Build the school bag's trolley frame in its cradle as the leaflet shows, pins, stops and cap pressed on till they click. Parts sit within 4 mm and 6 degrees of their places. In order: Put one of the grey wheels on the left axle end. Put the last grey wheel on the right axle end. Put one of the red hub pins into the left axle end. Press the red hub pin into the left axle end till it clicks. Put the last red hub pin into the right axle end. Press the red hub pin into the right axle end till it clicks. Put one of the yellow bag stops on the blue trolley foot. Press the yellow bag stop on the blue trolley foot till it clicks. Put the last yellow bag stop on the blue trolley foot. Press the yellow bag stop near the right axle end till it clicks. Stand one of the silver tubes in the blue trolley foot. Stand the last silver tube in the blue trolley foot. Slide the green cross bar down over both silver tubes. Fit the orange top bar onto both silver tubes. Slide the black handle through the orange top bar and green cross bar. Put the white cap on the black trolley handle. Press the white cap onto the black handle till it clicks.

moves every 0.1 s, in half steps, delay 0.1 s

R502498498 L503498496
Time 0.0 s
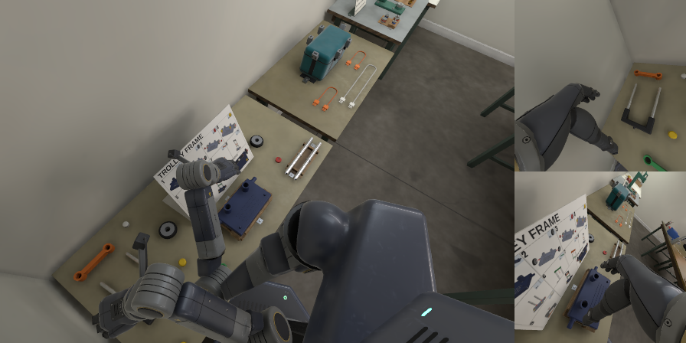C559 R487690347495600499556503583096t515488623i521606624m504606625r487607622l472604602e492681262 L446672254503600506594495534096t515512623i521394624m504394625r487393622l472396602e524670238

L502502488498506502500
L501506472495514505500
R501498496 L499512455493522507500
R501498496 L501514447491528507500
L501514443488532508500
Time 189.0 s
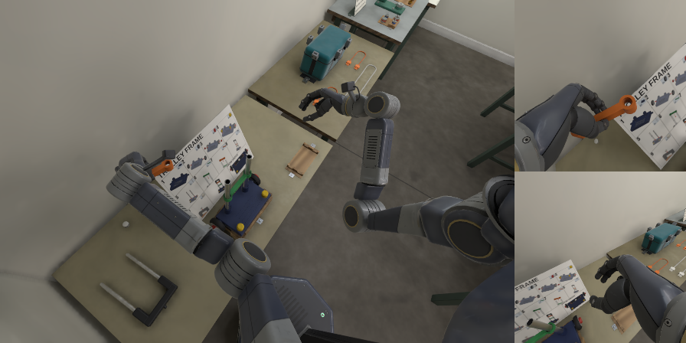C559 R561649391436576497495500600034t515522625i524571625m506572625r490540566l478539560e593661308 L439676344511598515561505421011t515468624i523442625m506442625r490457556l478458551e507639269

B476495454
B484497468
B492498483
Li499507498m500505498
hold
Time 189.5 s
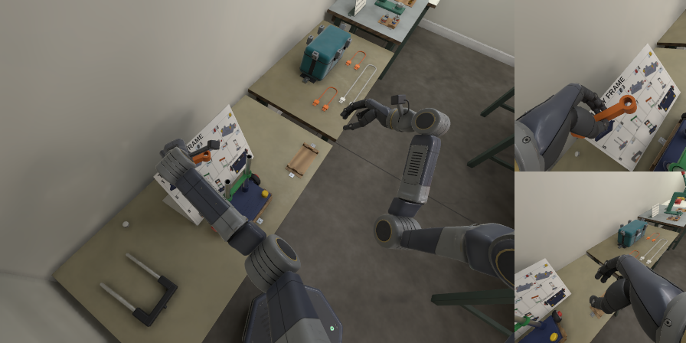C559 R589649385436576505508500600034t515522625i524571625m506572625r490540566l478539560e613661298 L462676355512598514551506414011t515468624i523442625m506442625r490457556l478458551e522639272

hold
hold
hold
L534488490500490500500
R500498498 L565482489500482500500
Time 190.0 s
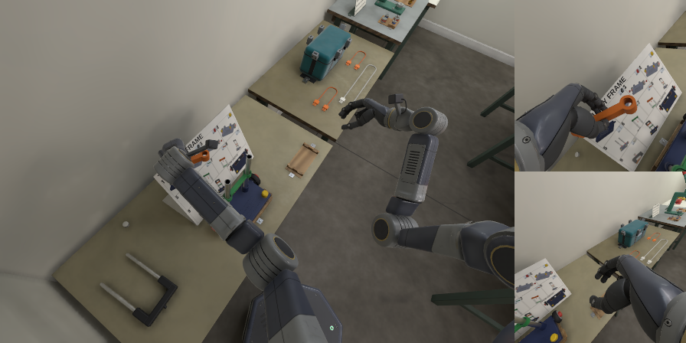C559 R588649386436577505508500600034t515522625i524571625m506572625r490540566l478539560e613661298 L462676355512598514552505415011t515468624i524441626m507441625r490457556l478458551e522639272

L585478490500476500500
L591476489500472502500
L593476487500472502500
L596474486500472500500
R499498496 L594474485500472500500
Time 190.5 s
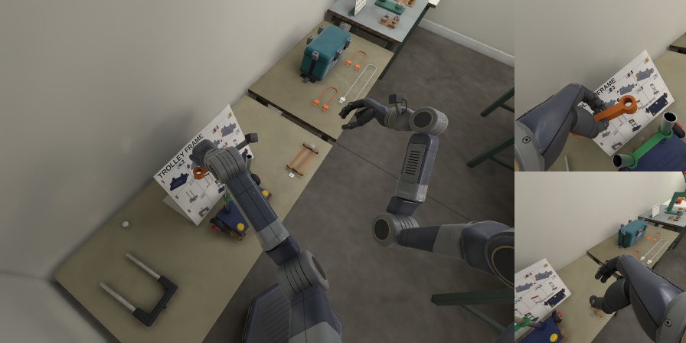C559 R588649386436577505508500600034t515522625i524571625m506572625r490540566l478539560e613661298 L486670352508598517571507430011t515468624i524441626m507441625r490457556l478458551e541647265

L587478486500472500500e556502483
L567496489500480500500
L544512493500488500500
L519512495498494500500
hold
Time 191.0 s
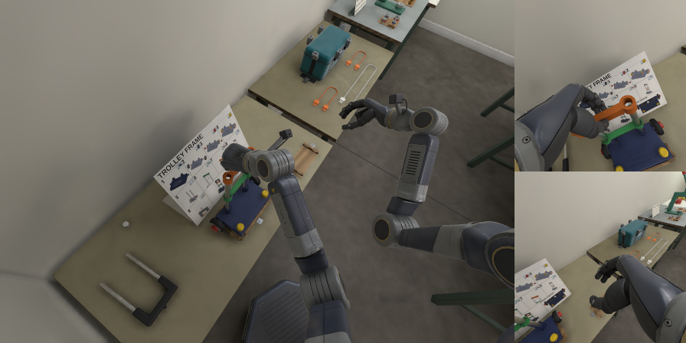C559 R588649386436577505508500600034t515522625i524571625m506572625r490540566l478539560e613661298 L504668350504598518583507444011t515468624i524441626m507441625r490457556l478458551e553650259

hold
hold
L494500499503500496500
L490502500503500492500
L492506499
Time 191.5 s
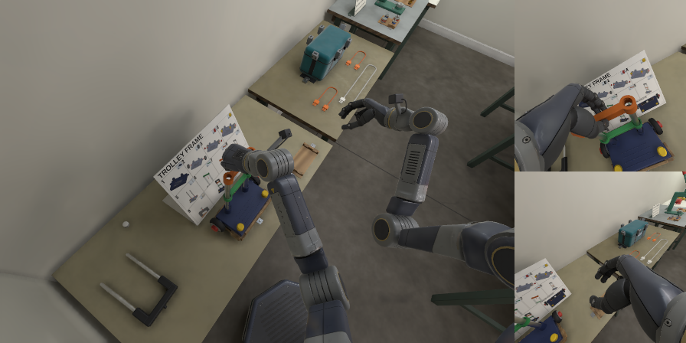C559 R588649386436577505508500600034t515522625i524571625m506572625r490540566l478539560e613661298 L503669350506598519583506445011t515468624i524441626m507441625r490457556l478458551e553650259

L496510497
L498514498
L500516498
L501516496
L501514496
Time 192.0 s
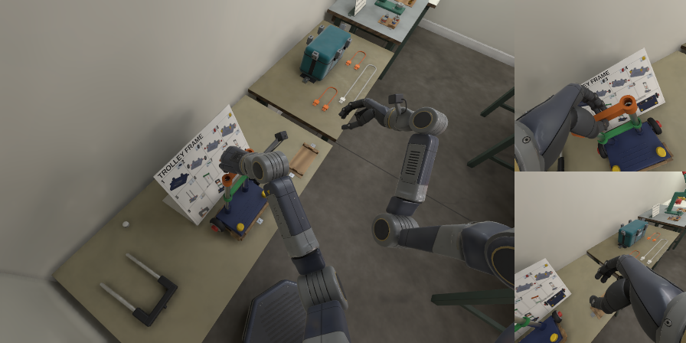C559 R588649386436577505508500600034t515522625i524571625m506572625r490540566l478539560e613661298 L503673351507598519583505445011t515468624i524441626m507441625r490457556l478458551e552650259

L501514496
L499512496
L498506498
hold
L501500496
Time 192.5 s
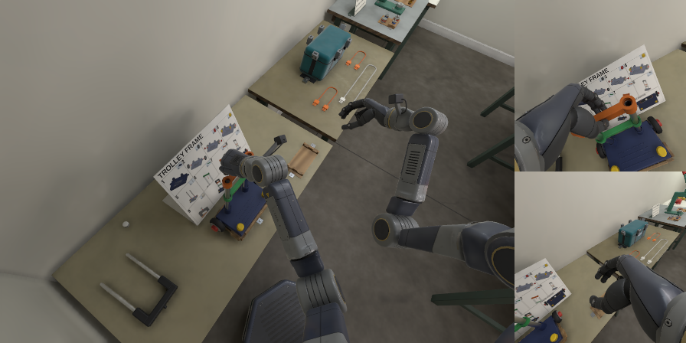C559 R588649386436577505508500600034t515522625i524571625m506572625r490540566l478539560e613661298 L503676351507598519583505445011t515468624i524441626m507441625r490457556l478458551e552651257

hold
Lt501490497i499505498m499504498
Lt500497499i500502499m500501499
L498500498t500501500i500499500m500499500
Lt500502500i500498500m500498500
Lt500503500i500497500m500497500
Lt500504500i500496500m500496500
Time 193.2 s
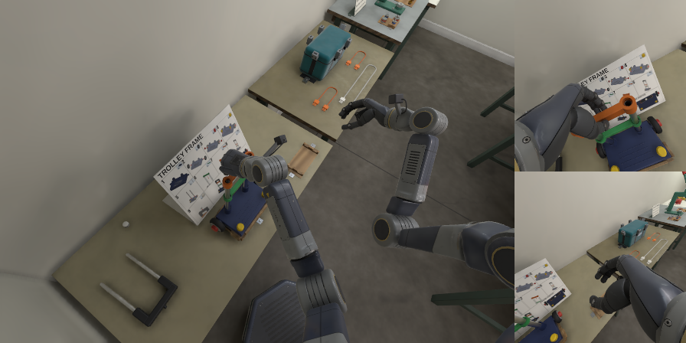C559 R588649386436577505508500600034t515522625i524571625m506572625r490540566l478539560e613661298 L503676351507598519583505445015t515470624i524440626m507440625r490457556l478458551e552651257

Lt500506500i500492500m500492500r500500503l500501504
Lt500503500m500494500r500501504l500501503
Lr500502507l501502506
Li500499500l500501503
L499496496r500500503
